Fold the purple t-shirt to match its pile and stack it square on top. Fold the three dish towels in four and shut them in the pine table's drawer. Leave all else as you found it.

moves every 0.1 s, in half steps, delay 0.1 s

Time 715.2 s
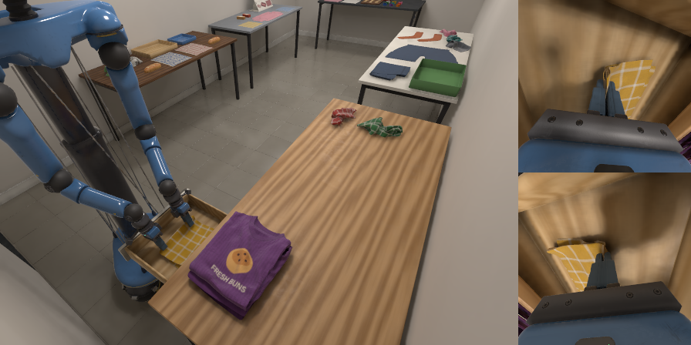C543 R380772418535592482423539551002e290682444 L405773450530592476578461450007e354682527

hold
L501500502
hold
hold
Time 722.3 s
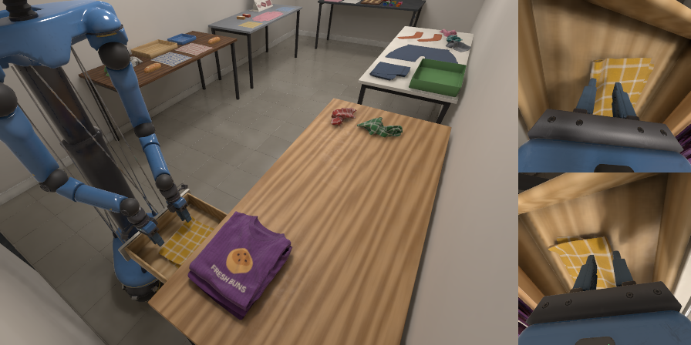C543 R375763421530594484421534552031e284682445 L401763453527594479579467449031e351682532

R487446502499502506500 L492444510506500501500
R492444499499502506500 L495444511504500502500
R492444496501500504500 L498444511
R493444493501500502504 L501444512502500503504
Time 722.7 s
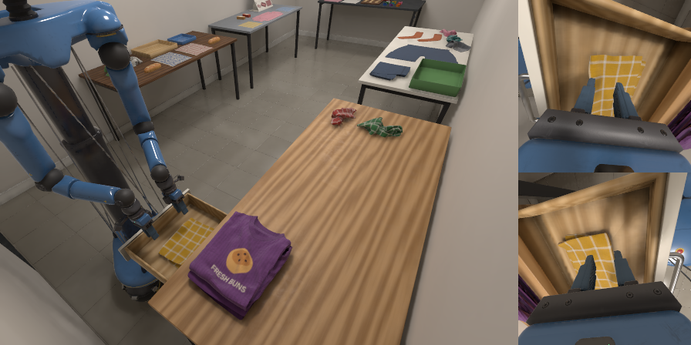C543 R372751421525595483420530552035e280682446 L399751456525595483580470448035e349682536

R491446491501500502500 L503446515
R489446488502500503500 L507446517
R489444484 L508444519501500502500
R487444482501500502505 L509444520502498503505
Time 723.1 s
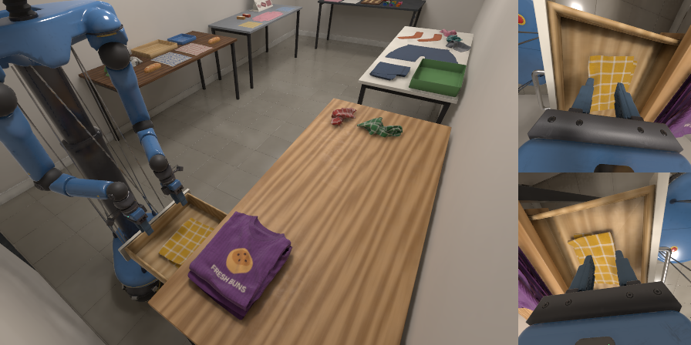C543 R370738419524596485420528553039e278681447 L400738459524596484580471447039e347682539

R486446480501500504500 L513446522504498502500
R486448480 L514448524
R489458484501500502500 L511460519501500502500
R492472489 L508474514
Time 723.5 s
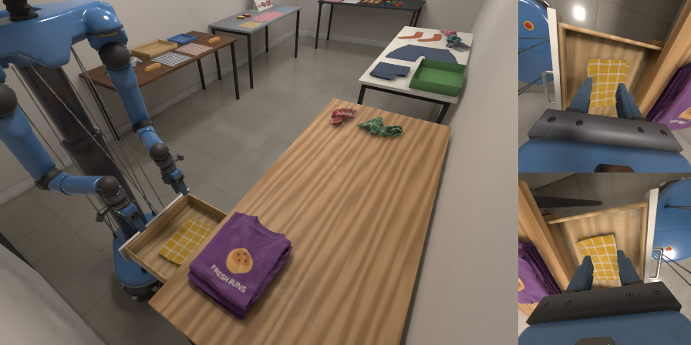C543 R367726415522596485419527553044e279681447 L403726464522596485581473448044e346682539

R495486493 L505486507
hold
hold
L500500500
hold
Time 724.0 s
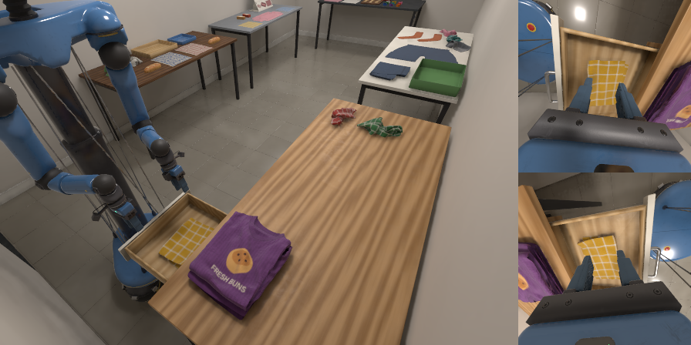C543 R366724413522597486419526553044e279682448 L403724466522597485581474448044e346682539

B500503500
B500510501
B500518501
B500525501
B500531502
